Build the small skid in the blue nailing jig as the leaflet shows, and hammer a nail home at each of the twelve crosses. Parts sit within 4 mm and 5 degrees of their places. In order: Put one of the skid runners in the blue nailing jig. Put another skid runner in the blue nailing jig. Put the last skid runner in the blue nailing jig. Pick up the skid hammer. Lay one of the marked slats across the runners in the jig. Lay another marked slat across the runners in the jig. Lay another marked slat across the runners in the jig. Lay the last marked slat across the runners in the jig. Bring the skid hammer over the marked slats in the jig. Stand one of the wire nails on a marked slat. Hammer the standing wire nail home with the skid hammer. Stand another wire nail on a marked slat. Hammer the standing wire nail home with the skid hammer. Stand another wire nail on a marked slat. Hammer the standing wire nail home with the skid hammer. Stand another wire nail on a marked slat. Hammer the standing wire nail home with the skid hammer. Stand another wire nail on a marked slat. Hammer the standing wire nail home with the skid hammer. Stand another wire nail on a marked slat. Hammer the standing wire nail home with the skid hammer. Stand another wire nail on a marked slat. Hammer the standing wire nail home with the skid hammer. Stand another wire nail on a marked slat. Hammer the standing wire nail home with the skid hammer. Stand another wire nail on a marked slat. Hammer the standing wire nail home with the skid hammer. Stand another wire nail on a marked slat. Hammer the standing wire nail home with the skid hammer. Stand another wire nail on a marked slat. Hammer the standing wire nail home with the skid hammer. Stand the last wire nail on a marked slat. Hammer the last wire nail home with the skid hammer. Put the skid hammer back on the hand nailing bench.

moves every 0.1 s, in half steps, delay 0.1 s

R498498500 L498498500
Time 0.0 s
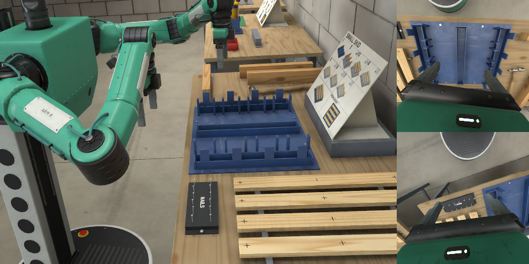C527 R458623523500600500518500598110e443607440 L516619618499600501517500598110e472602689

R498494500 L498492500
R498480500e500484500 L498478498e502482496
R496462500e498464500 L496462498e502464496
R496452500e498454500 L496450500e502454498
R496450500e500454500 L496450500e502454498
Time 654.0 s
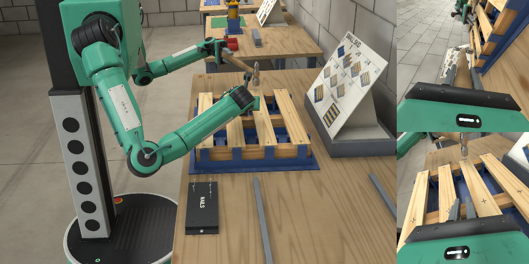C527 R536660611515549586599500483014e451658521 L531651718540510409496600509038e421665745

R473500423 L490300500445500478500e539518465
R487500458 L490364498467502485500e529508481
Le512504492
L498498502
hold
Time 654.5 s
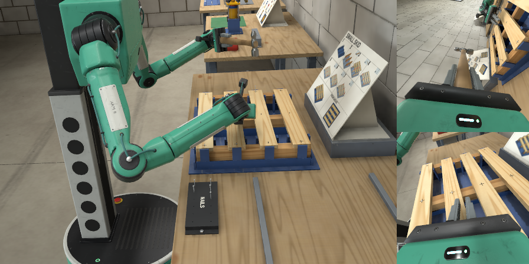C527 R532660598515549586598500483014e441654511 L530625718539484409506599485032e426667742

hold
L496494498494500496500
L496494498492500496500
R498498500
hold
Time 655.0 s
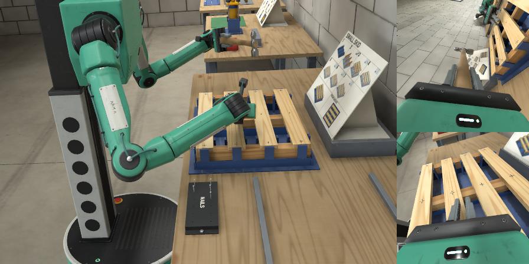C527 R532659598515549586598500483014e442654511 L529625718539484409506599485032e425667742

hold
R484498457502502500500 L494496498
R469498413502504500500 L492524496502500500500
R462498395502504500500 L500652496541498517500
R462498397 L506742502567498528500
R467500401500502500500e439468460 L500556504512500506500
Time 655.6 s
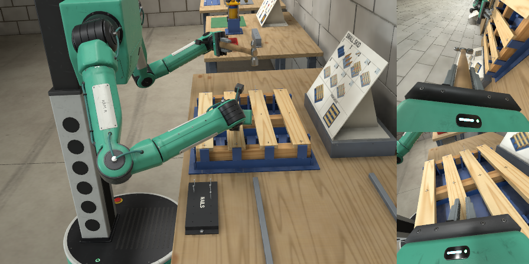C527 R527659583517548586598500480014e432650502 L529639717540498408501600498032e422666744

R469500401502504500500e439470466 L494346500455500484500
R466500397e441468468 L502468500502500500500
R462500397502502500500 L504660504553500522500
R463502401500502500500 L500548504516500509500
R469502409500502500500 L494318498459500483500
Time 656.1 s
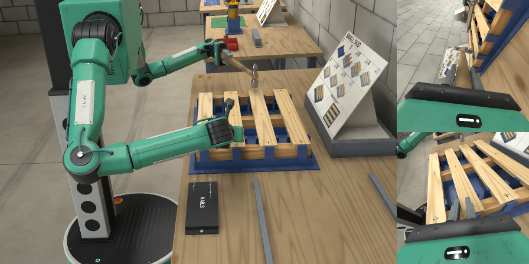C527 R517659556520547586597500478014e415640492 L530653718540510409496599510041e420665745

R482504441 L492312494463502483500
R491502478 L492414496484502493500
L496490502
hold
hold
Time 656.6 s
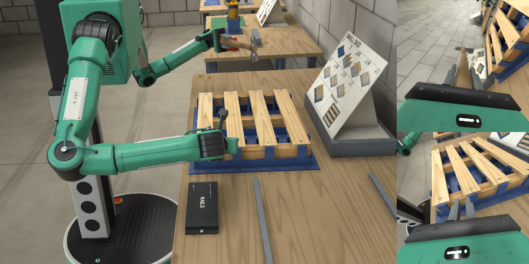C527 R513660543521547586597500477014e408636489 L530626717539489409504599490032e425666743

R498498500
hold
L498496502
hold
hold
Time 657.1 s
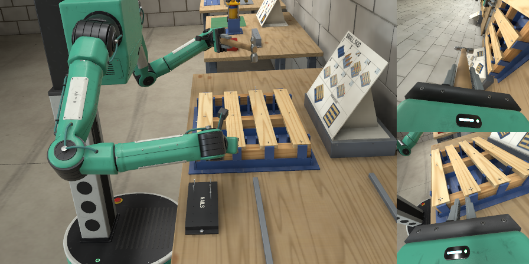C527 R513660543521547586597500477014e409636489 L530627718539490409504599490032e425666744

hold
R485506459500502500500 L498484502
R469514417502504500500 L500502502502500500500
R462520399502504500500 L508636500541498517500
R464524401 L508736500565500528500
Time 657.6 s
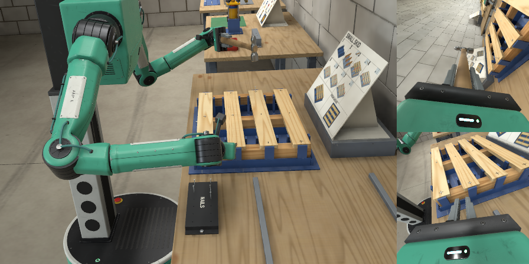C527 R510662534522546586597500475014e405634489 L530627718539492408503600492032e425665745

R467528403500502500500e482496501 L498552502510500506500
R469530405502504500500 L492348502457500485500
R469536409502504500500 L500470498504500502500
R469540417 L502660500553500522500
R478546449 L496550504512500508500
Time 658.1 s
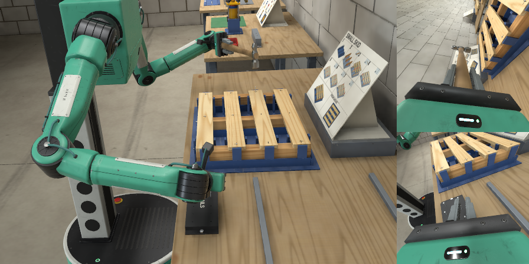C527 R502670508525545586596500472014e400632488 L531638718540503408499600503033e424664746

R491544478 L490346506457500481500
R498530492 L498470502500500500500
L502662502551500520500
L496550504512500508500e494496510
L490322506449500480500e533514473
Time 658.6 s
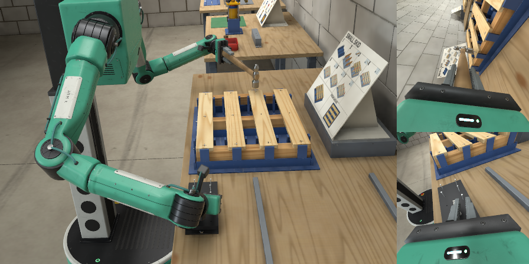C527 R499679500525545586596500472014e401634489 L531651718540515409494599514040e422664748

L490316502453502480500e537512477
L490418500e520504489
Le504502496
L496498504496500498500e504500496
R498498502 Le504502494
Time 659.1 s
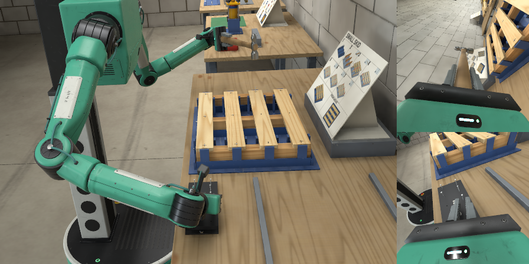C527 R499679500525545586596500472014e401634489 L530625718539489409504599490032e426665745

Le506504494
Le506504492
Le506504492
R498498502 Le506504492
Le506504492
R498498502 Le506504492
Le506504492
Le506504492
Le506504492
Le506504492
Le506504492
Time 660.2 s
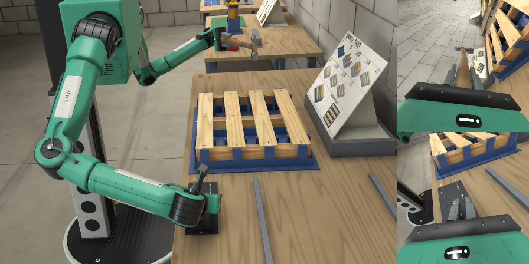C527 R499679501525545586596500472014e401634489 L530625718539489408504599490032e426665745

L498494500e506504492
L496494498e504506490
L500578494518498507500e484498507
L510728496563498526500e465482533
L504670502545500520500e477486525
L492406504468500487500e517512477
L494374500465500485500e519512479
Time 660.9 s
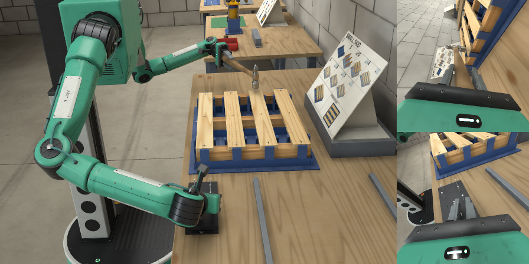C527 R499679501525545586596500472014e401634489 L531652718539516409494599515042e421663748

L500598500541500517500e491486524
L500638502545500520500
L492404508474500489500
L494376504468500487500
L502594502532500513500
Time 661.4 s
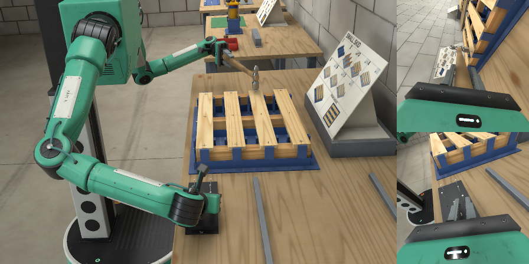C527 R499679501525545586596500472014e401634489 L531642718540506409497600506036e423665746

L502638502539500517500
L492404506472500489500
L490292504445500478500
L488364502467502485500
L492460500488502494500
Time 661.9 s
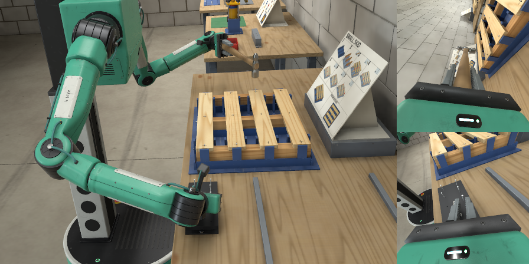C527 R499679501525545586596500472014e401634489 L531630718540495409502600495032e425666745

L496494502
hold
L498496504
L498496506492500496500
L502580504514498506500
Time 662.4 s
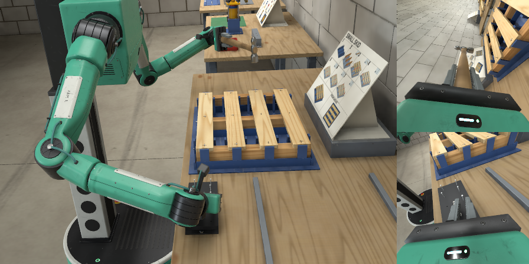C527 R499679501525545586596500472014e401634489 L530626718539492408503600493032e426665745

L510730500559498526500
L504670502545500520500
L492406504470500487500
L494374502465500485500
L500592500532500513500
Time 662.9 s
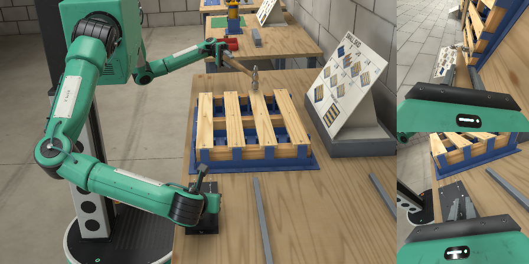C527 R499679501525545586596500472014e401634489 L531643719540505408497600504036e423665745

L500636502539500517500
L492402506472500487500
L494376502468500487500
L502596498535500515500
L502638500539500519500
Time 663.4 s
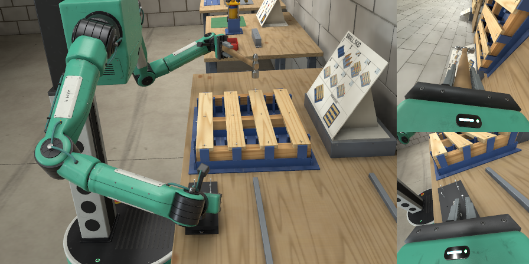C527 R499679501525545586596500472014e401634489 L531637719540500408500600500033e424665745

L492404506472500487500
L490292504443500476500
L488360502465502485500
L492460502
hold
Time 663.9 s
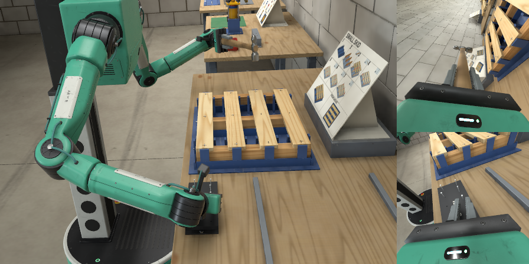C527 R499679500525545586596500472014e401634489 L530626719540489409504599490032e426666743

hold
hold
L506652496539500515500
L510758498569500528500
L498570502516500509500
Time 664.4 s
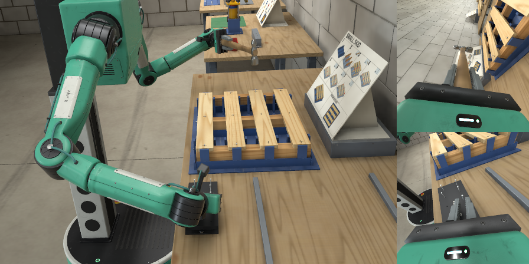C527 R499679500525545586596500472014e401634489 L531638718540501408500600502032e424665746

L490348504464500487500
L496472500508500504500
L502662500557500522500
L496550504512500508500e492500500
L490346506455500484500
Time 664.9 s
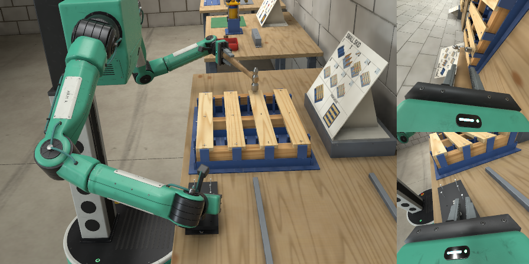C527 R499679500525545586596500472014e401634489 L531653718539518410493598517042e422664748

L498472500498500500500
L502664500553500520500
L496552502512500508500
L490348504457500483500
L498472500500500500500
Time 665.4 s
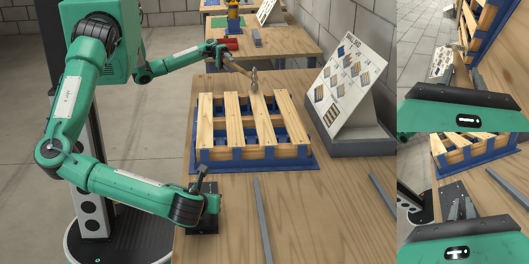C527 R499679501525545586596500472014e401634489 L531650718539512409495599511034e422665746

L502664500553500520500
L496554504512500508500
L488324506449500480500
L488318502453502482500
L490418500480502491500
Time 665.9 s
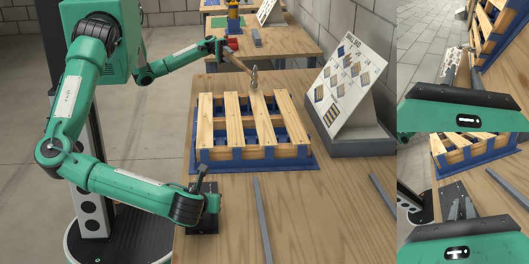C527 R499679501525545586596500472014e401634489 L531637719540499408500600499035e424666744

hold
hold
hold
L498498500492500496500
L500496502
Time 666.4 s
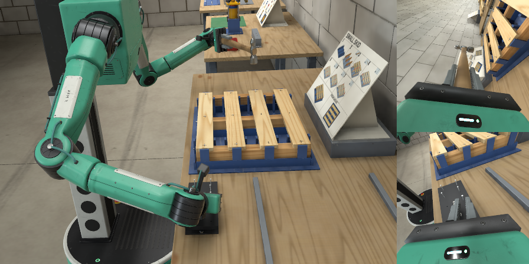C527 R499679501525545586596500472014e401634489 L530628719539492408503600493032e426666744

L504496504
L508580502518500507500
L510730500561498526500
L500672502545500518500
L492406502468500487500
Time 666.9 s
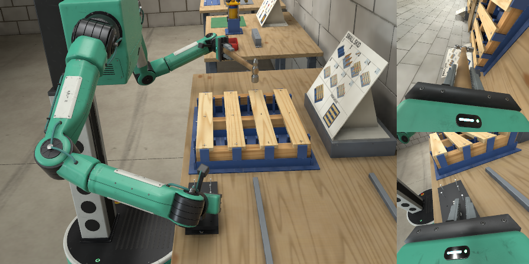C527 R499679501525545586596500472014e401634489 L532650719540514409494599513035e423664747

L494372500468500487500
L498592500534500513500
L498638502539500517500
L492404506470500489500
L494374502468500487500e520508487
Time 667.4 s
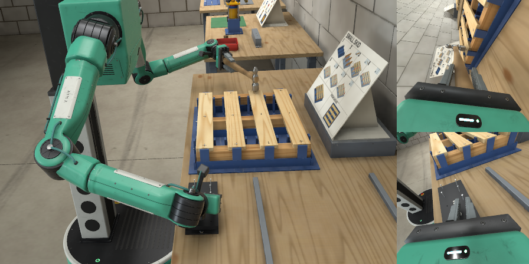C527 R499679501525545586596500472014e401634489 L532656719539516409494599515043e422665746

L500594498534500513500e491486526
L498638500541500517500e483488523
L492406506472500489500e517508483
L490292504443500478500e537514471
L490362502467502485500e528504487
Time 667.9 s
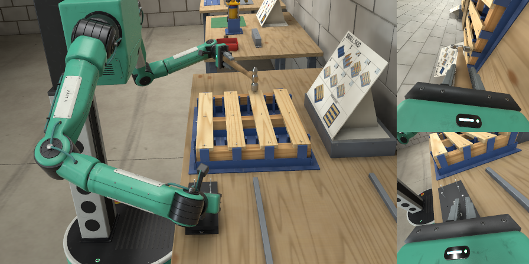C527 R499679501525545586596500472014e401634489 L532645719540503408498600503036e423666744

L492460502e512502492
L496496502496500498500e506502496
Le504502494
Le504502494
Le506504492
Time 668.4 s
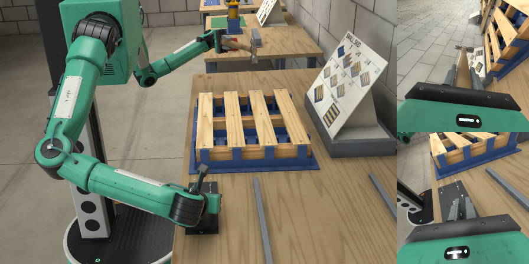C527 R499679501525545586596500472014e401634489 L531628719539490409504599491032e426666743

Le506504492
Le506504492
L500494500492500500500e508504492
L506578498516500509500e490496508
L510730496561498526500e469484533
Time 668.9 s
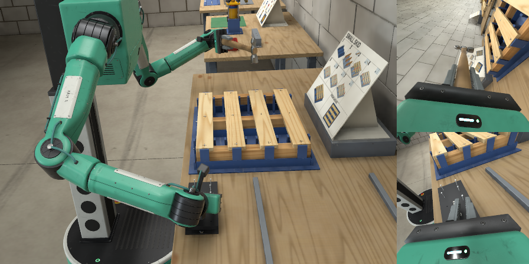C527 R499679501525545586596500472014e401634489 L531629719539491408502600491032e426666743

L502672502547500520500e477488523
L492402504468500487500e517512477
L494372500466500487500e519508483
L500596498539500515500e489486524
L498638502545500518500e481488523
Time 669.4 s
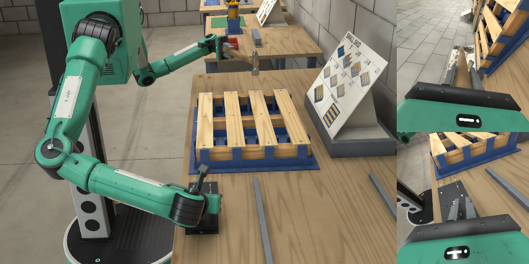C527 R499679500525545586596500472014e401634489 L532642718540503408497600503032e425666744

L492404508476500491500e515508485
L494374504470500489500
L500596498534500513500
L498638500541500517500
L492406506472500489500
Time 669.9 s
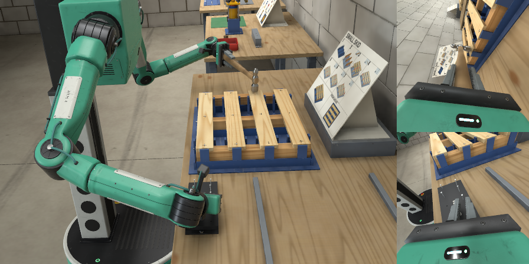C527 R499679500525545586596500472014e401634489 L532656718539519410492598517044e423665746

L494376502468500487500
L500598500534502513500
L498638500541502517500
L492406506472500489500
L490292504443500478500
